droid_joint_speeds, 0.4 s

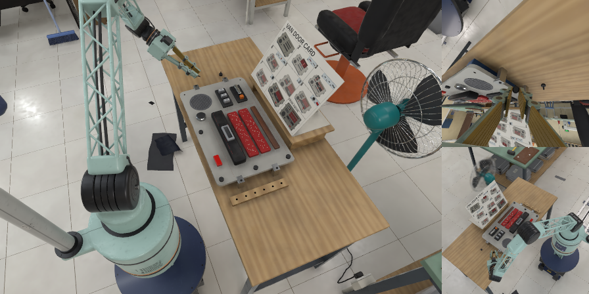R joints 17 49 95 -51 74 -34, 645 -453 94, -53 -61 -59, 75 -66 0, 19. Torso joints 30. Base. Camera -444 -176 1036, 53 -21 -82, -36 -93 0

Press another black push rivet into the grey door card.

[0.27, -0.46, 0.36, 0.62, -0.78, -0.51, 0.95, 0.000, 0.000, 0.000, 0.000]
